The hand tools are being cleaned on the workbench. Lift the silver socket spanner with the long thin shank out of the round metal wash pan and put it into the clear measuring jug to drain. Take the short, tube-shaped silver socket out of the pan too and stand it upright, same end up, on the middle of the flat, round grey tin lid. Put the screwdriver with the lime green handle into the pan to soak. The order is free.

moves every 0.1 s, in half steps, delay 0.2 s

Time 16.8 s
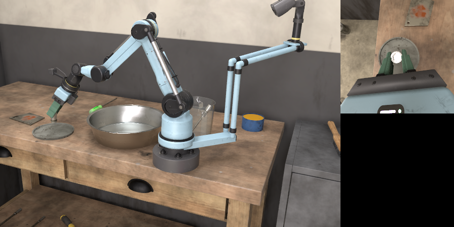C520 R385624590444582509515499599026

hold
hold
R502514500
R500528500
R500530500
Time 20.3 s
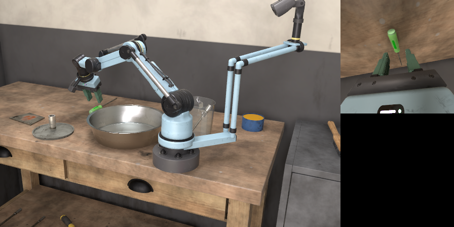C520 R417629650516589543408498539045

hold
hold
R500516504
R503534508
R505542512
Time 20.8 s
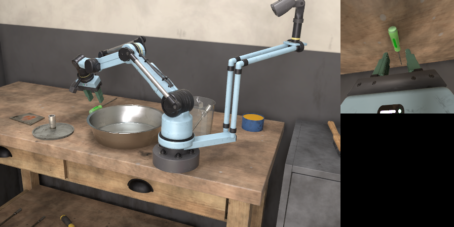C520 R417630651518588543408500538045

R505542512
R505534510
R503524506
R500514504
R500504502
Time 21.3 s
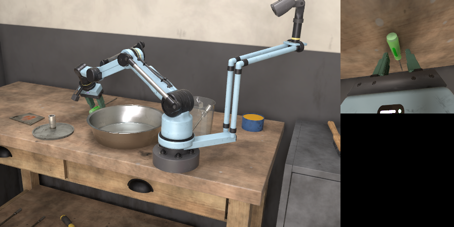C520 R419639654518588543408500538045

hold
R500500500500500500460
R500500500500500500460
R500500500500500500460
hold
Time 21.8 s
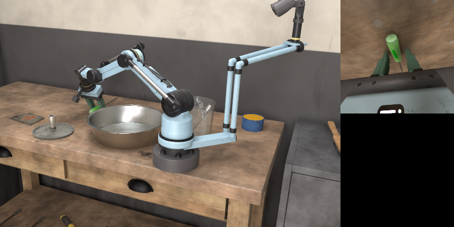C520 R419641654518588543408500538045

hold
R500500500500500500463
hold
hold
hold
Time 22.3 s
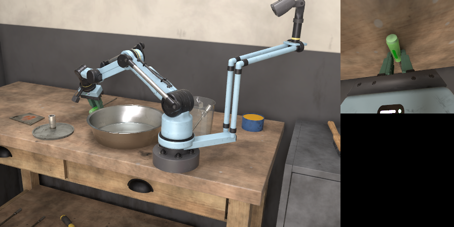C520 R419641654518588543408500538023

hold
R500480500
R502458496502498502500
R504440480505498510500
R507432461506496518500
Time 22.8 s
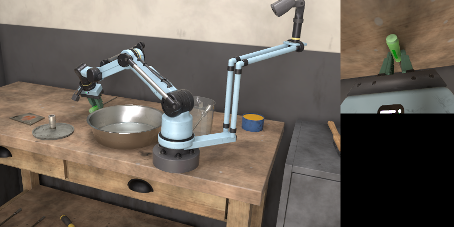C520 R419638654518588543408500538023

R511434443508496525500
R516444430511496531500
R521452418509496533500
R526454405507496536500
R533460395505498530500
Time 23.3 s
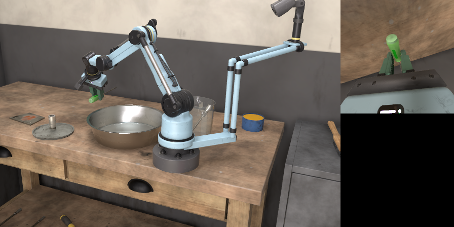C520 R422622641498586550409478534023

R540470388500500522500
R544480384497500514500
R548490385493500507500
R554500385489500493500
R558506385488500481500
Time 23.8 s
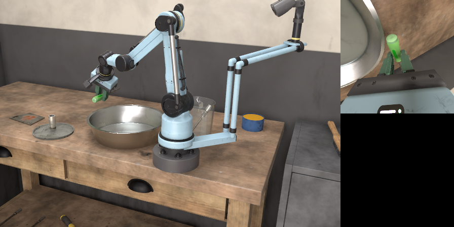C520 R432613612478583552415458532023

R563512388489498471500
R563516394491496463500
R558516409493496460500
R552514425497496462500
R539510444499496468500
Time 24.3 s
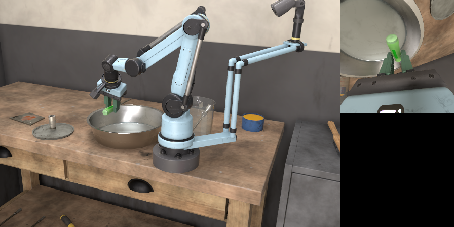C520 R447616583496589545408480533023

R527506460502496476500
R516504477501498486500
hold
R500498498500500498500
R500498500500500498500
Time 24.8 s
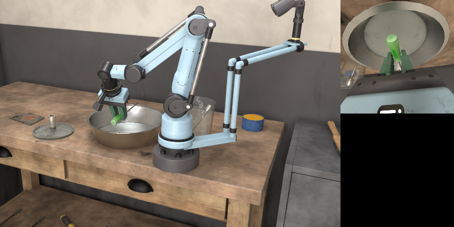C520 R456618571513588545405499530023

hold
R500508500
R498522500
R500538500
R500548500
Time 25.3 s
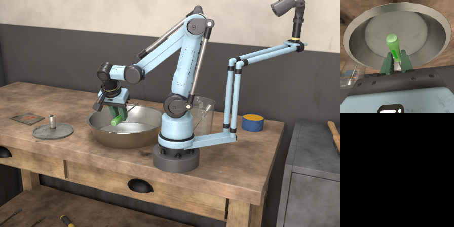C520 R456620571514588545405500530023

R500556500
R500556500
R500550498
R500540498
R500528500
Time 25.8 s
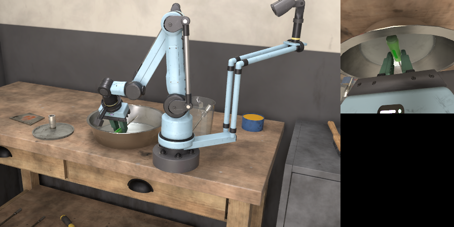C520 R456633571514588545405500530023

R500520500
R500512500500500500518
hold
hold
hold
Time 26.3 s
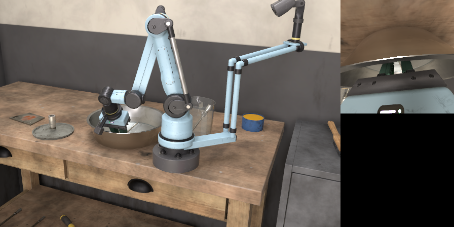C520 R456639571514588545405500530023

hold
hold
hold
hold
R499482494500498500500
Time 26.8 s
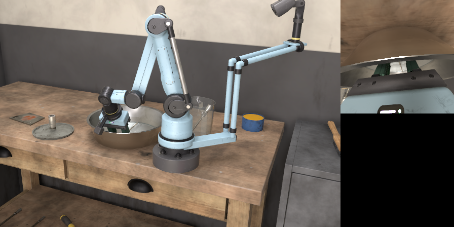C520 R456639571514588545405500530041

R497462488500494500500
R495442484500490500500
R490428481500488502500
R490418483501488506500
R493416485501488510500
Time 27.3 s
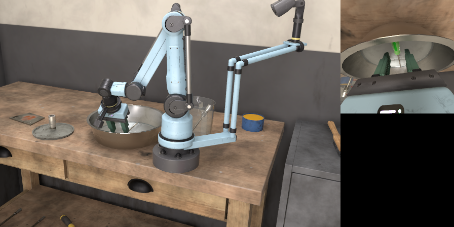C520 R455630569512588545403500525041

R493422491503486516500
R492426497504486520500
R492438501504490520500
R494454501503494516500
R498474500503496508500
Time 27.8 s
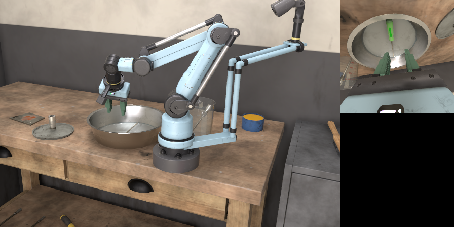C520 R452609566495588547402487514041

hold
hold
hold
hold
hold
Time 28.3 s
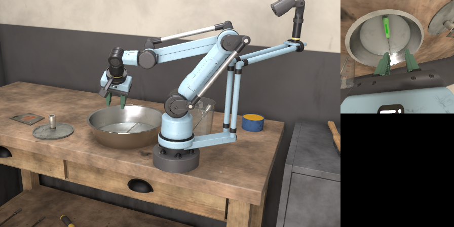C520 R452605566490587548402482511041

hold
hold
hold
hold
hold
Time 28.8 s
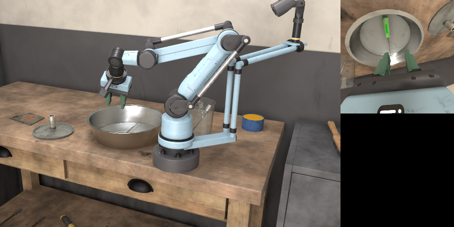C520 R452605566490587548402482511041

hold
hold
hold
hold
hold
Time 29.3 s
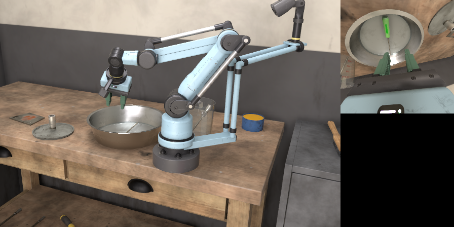C520 R452605566490587548402482511041

hold
hold
hold
hold
hold
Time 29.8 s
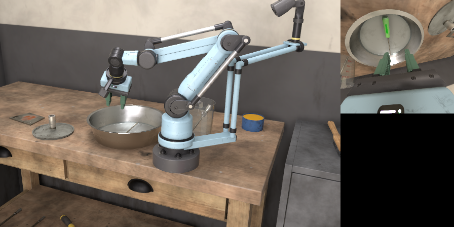C520 R452605566490587548402482511041

done
